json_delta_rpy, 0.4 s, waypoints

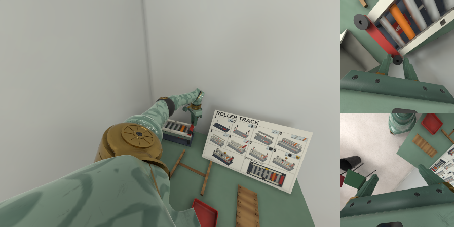R 380 -161 1318, 0 0 -100, 0 100 0, 110. L 456 658 921, 0 0 -100, 5 100 0, 33. Base. Head 72 32. Camera 92 86 1403, 27 81 -53, 95 -31 0

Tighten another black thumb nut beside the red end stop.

{"right": {"position": {"x": -0.5, "y": -0.1, "z": 0.1}}, "left": {"position": {"x": -0.3, "y": 0.1, "z": 0.9}, "rotation": {"roll": -0.1, "pitch": 0.0, "yaw": 0.0}, "grip": 0.00}, "head": {"pan": -0.1, "tilt": 0.0}}
